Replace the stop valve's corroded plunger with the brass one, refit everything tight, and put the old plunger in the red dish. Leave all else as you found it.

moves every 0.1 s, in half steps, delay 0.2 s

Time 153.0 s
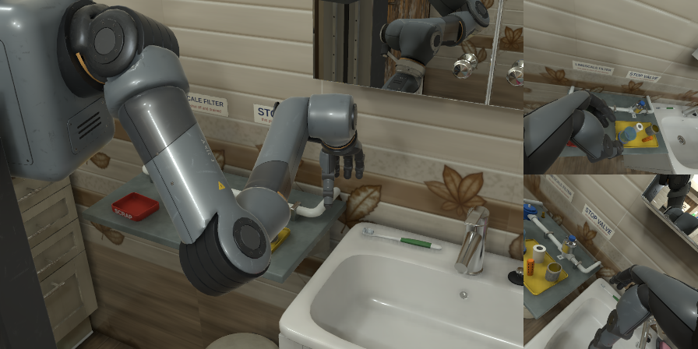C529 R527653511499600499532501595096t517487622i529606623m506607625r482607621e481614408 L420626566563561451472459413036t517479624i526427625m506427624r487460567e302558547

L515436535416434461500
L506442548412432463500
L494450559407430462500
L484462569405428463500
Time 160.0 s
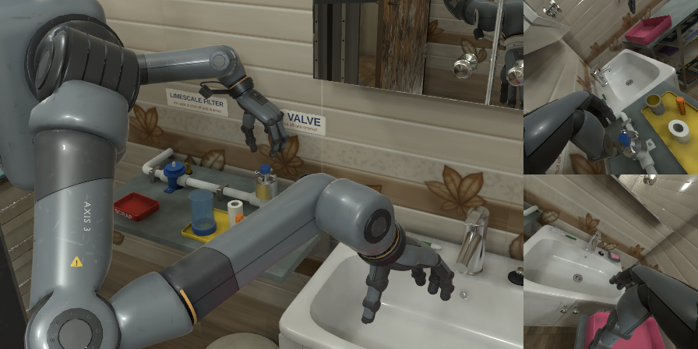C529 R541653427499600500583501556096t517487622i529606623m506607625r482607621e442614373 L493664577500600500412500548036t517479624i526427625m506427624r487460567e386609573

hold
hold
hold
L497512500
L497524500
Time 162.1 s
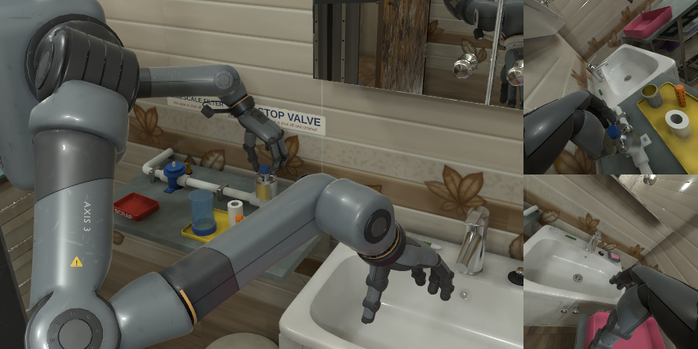C529 R541653427499600500583501557096t517487622i529606623m506607625r482607621e442614373 L493674578500600500412500547026t517474624i525431625m506431624r487460567e387612571

L500500500500492500500t501485496i500505498m500504498r500500498
L500500500500474500500t503475491i499511496m500510495r500500497
L501498498500454500500t503470488i499515495m500514494
L501498498501430498500t504471488r500500497
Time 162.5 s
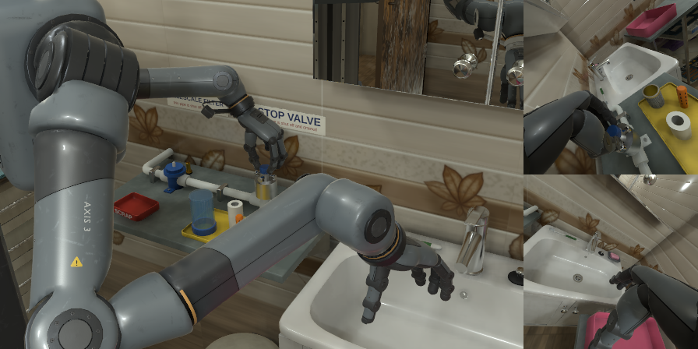C529 R541653427499600500583501557096t517487622i529606623m506607625r482607621e442614373 L492675578500600500410500544019t517471624i525436625m506436625r487460567e387613570

L501498498501410498500i499515495r500500497e477558426
L502496497501402498500
L504496498501398498500t504473490m500512495r500500497
L503496500501398498500t504475490i499514495r500500497
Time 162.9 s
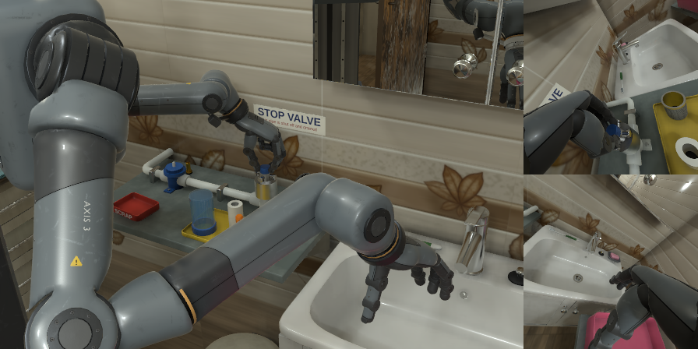C529 R541653427499600500582501557096t517487622i529606623m506607625r482607621e442614373 L492675578500600500400500494016t516469623i525436625m506437624r487460563e381621561

L503496500503400500500t504476491m500510495
L501496498502400501500t504478492i499512496m500510496r500499497e563514450
L501496498500398500500t504479493i499511496m500509496e564494497
L500498500500398500500t504480493e571480526
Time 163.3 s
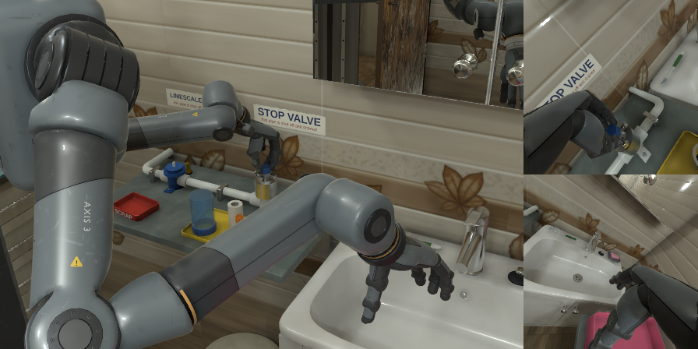C529 R541653427499600500583501556096t517487622i529606623m506607625r482607621e442614373 L492675578500600500432500426016t516469623i525437624m506437624r487460559e388632539

L500496500502400501500r500499499e582474532
L499496502502400501500e593474505
L499494502500406500500t503478492i499513496m500510496r500499499
L500494500500442500500t503476491i499513496
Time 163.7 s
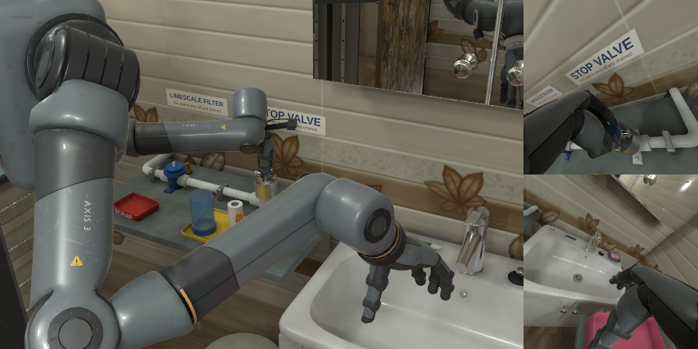C529 R541653427499600500583501556096t517487622i529606623m506607625r482607621e442614373 L493675578500600500512500401016t517469623i525436624m506437624r487458557e408628541

L497496500500480503500t503475491m500510496
R496498502 Lt503476491
hold
R498498499 L497496500t502482494i499510497m500508497
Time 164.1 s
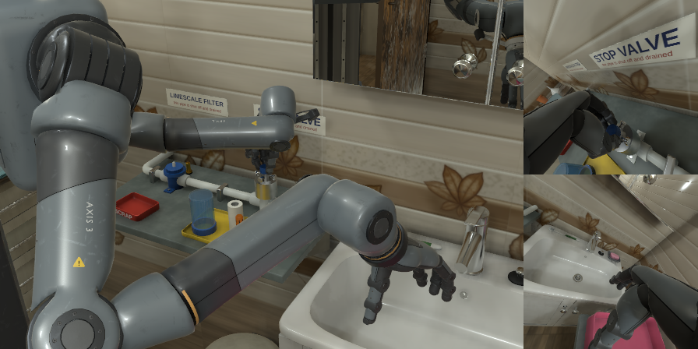C529 R542653427499600500583501556096t517487622i529606623m506607625r482607621e442614373 L493675578499600500546500411016t517469623i525436624m506437624r486457556e416625538

L497496500500502500500t501494498i500503499m500503499
L494496501501508498500t500501500i500499500m500499500
L494496501500524500500t500501500i500499500m500499500
L496498502500542500500t500501500i500498500m500498500
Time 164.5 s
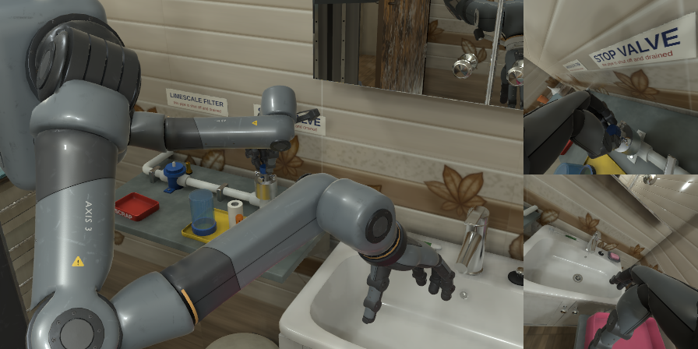C529 R542653427499600500583501556096t517487622i529606623m506607625r482607621e442614373 L493675578499600500545500411017t517470623i525436625m506437624r486457556e415626538

L497500500500570500500t500501500i500498500m500497500e430514534
R497500500 L497500500499594502500t500505500i501494500m500494500r500501502
L497502500499604502500t500506500m500494500r500501505
L498502499500606500500t499506500r500501505e405484562
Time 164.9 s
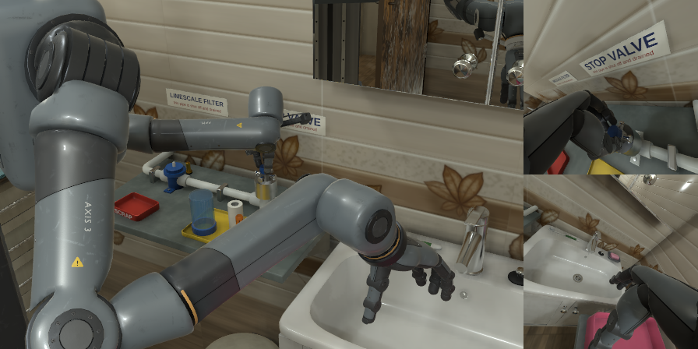C529 R541653427499600500582501557096t517487622i529606623m506607625r482607621e442614373 L493674578500600501515501401022t517473624i525434625m506435624r486457556e406628542

L500502497498608499500t500502500i500499500r500501505
L500502497497608500500r500501505
L501500498499608502500t500499500r500501505e447442580
L500500500498606499500
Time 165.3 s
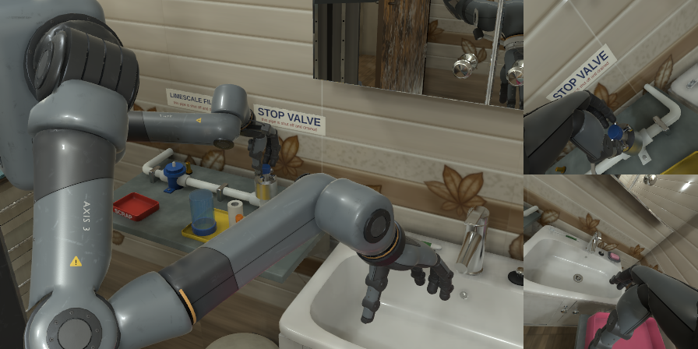C529 R541653427499600500582501557096t517487622i529606623m506607625r482607621e442614373 L492674578500600501440500420033t517479624i526429625m506429624r487459562e387625555

L500500500497600500500
L500500500497596500500
L500498503497590500500
L499498504498582499500
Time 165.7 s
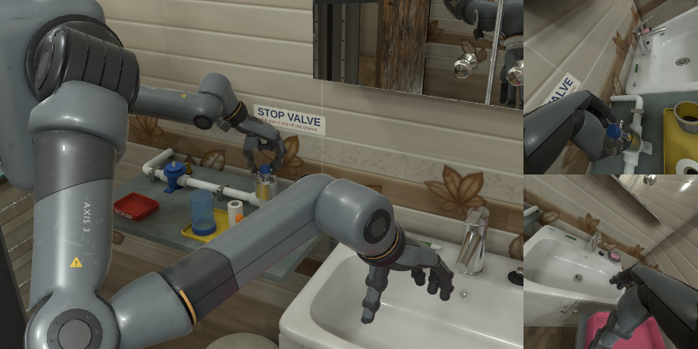C529 R541653427499600500582501557096t517487622i529606623m506607625r482607621e442614373 L492675578499600501401499487033t517478624i526429625m506429624r487460566e380610573

L500498503498582499500
L500498500499586502500
L501494498497588500500
L502494497497562500500
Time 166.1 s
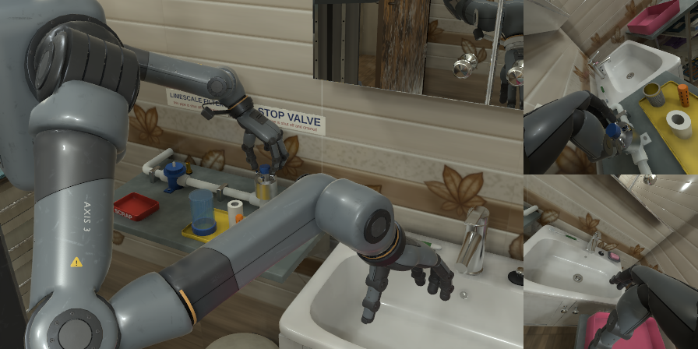C529 R541653427499600500583501556096t517487622i529606623m506607625r482607621e442614373 L492675578500600501413499550033t517478624i526429625m506429624r487460566e390596583

L502498497497526500500
hold
L498498499
L498498499
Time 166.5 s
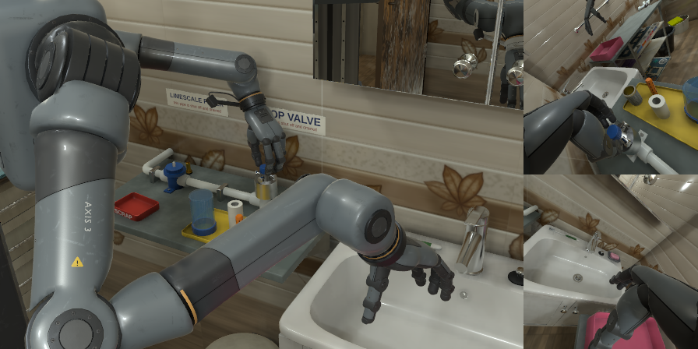C529 R541653427499600500583501556096t517487622i529606623m506607625r482607621e442614373 L493674578500600500443500582033t517478624i526429625m506429624r487460566e400596582

hold
Lt500495500i500504500m500504500
L500500500500498500500i500505500m500505500
L498500499t500495500i500505500
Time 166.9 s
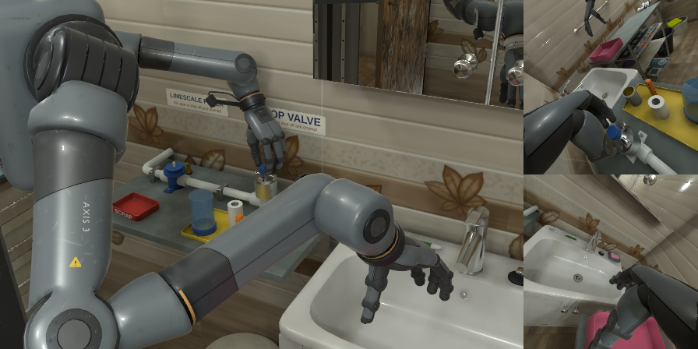C529 R541653427499600500583501556096t517487622i529606623m506607625r482607621e442614373 L492674578501600500443500583033t517478624i526429625m506429624r487460566e401596581

L498500499500498500500t500496500i500505500m500505500
L500500500500496500500t500496500i500505500m500505500
L501500498500494500500t500500499i500502500m500502500
L501500498500488500500t501490497i500504498m500503498r500500499
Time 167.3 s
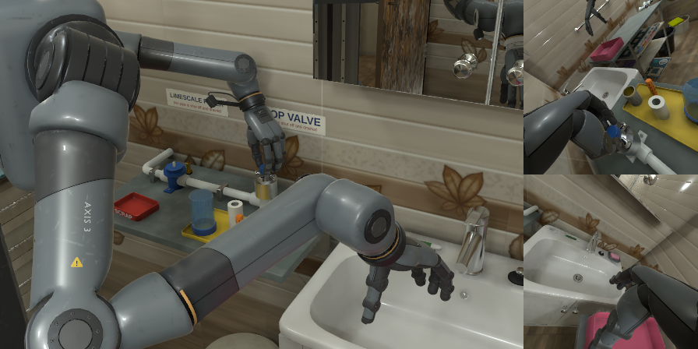C529 R541653427499600500582501557096t517487622i529606623m506607625r482607621e442614373 L492674578500600500442500582022t517473624i525434625m506434624r487460566e400596582

L500500500500470500500t502478493i499509497m500508496r500500497
L499500502500448500500t504468488i499513495m500512494
L499500502501430498500t503475491i499511496m500509496r500500497e442504502
L500500497501420498500t503478492m500510496r500500497e435536482
